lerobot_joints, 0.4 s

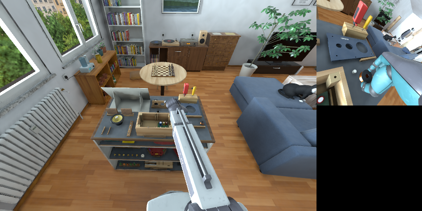R joints -9 86 86 -35 -71 70, 684 11 155, 0 -1 -100, 60 -80 0, 14, tips 15 22 122, 15 68 123, 7 33 70, -8 29 65, -17 31 56. Torso joints 694. Base. Camera 37 173 879, 73 2 -69, 2 -100 0
{"j1.pos": -9.3, "j2.pos": 86.0, "j3.pos": 85.7, "j4.pos": -34.8, "j5.pos": -70.8, "j6.pos": 69.6, "grip.pos": 15, "thumb_x.pos": 15.3, "thumb_y.pos": 21.6, "thumb_z.pos": 121.9, "index_x.pos": 15.1, "index_y.pos": 68.3, "index_z.pos": 122.9, "middle_x.pos": 7.3, "middle_y.pos": 32.7, "middle_z.pos": 69.9, "ring_x.pos": -7.9, "ring_y.pos": 28.7, "ring_z.pos": 64.6, "little_x.pos": -17.1, "little_y.pos": 31.1, "little_z.pos": 56.5, "t1.pos": 694.0, "forward.pos": 0.0, "left.pos": 0.0, "turn_left.pos": 0.0}

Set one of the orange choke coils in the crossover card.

{"j1.pos": -18.7, "j2.pos": 88.1, "j3.pos": 74.8, "j4.pos": -35.6, "j5.pos": -77.5, "j6.pos": 76.3, "grip.pos": 0, "thumb_x.pos": 17.0, "thumb_y.pos": 40.8, "thumb_z.pos": 116.9, "index_x.pos": 17.8, "index_y.pos": 49.1, "index_z.pos": 118.8, "middle_x.pos": 7.3, "middle_y.pos": 33.0, "middle_z.pos": 69.4, "ring_x.pos": -8.0, "ring_y.pos": 29.1, "ring_z.pos": 63.4, "little_x.pos": -16.6, "little_y.pos": 31.2, "little_z.pos": 57.1, "t1.pos": 694.0, "forward.pos": 0.0, "left.pos": 0.0, "turn_left.pos": 0.0}
